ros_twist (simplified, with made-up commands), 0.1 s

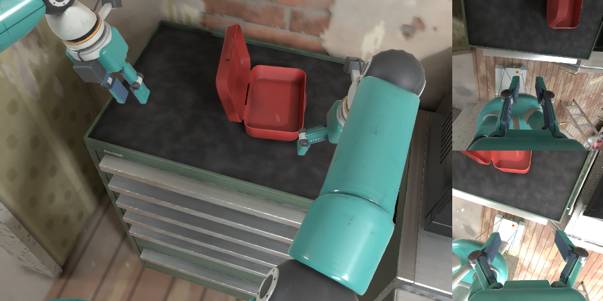R 521 -312 225, 20 16 -97, 33 -94 -9, 96. L 492 38 280, 17 -22 -96, 8 -97 23, 30. Camera 63 -279 828, 54 19 -82, 31 -95 -1

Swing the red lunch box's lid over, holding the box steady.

right_twist: {linear: {x: 0.161, y: 0.025, z: -0.175}, angular: {x: 0.22, y: -0.37, z: 0.49}}
right_gripper: {position: 0.096}
left_twist: {linear: {x: 0.210, y: 0.011, z: -0.079}, angular: {x: -0.35, y: -0.25, z: 0.14}}
left_gripper: {position: 0.000}
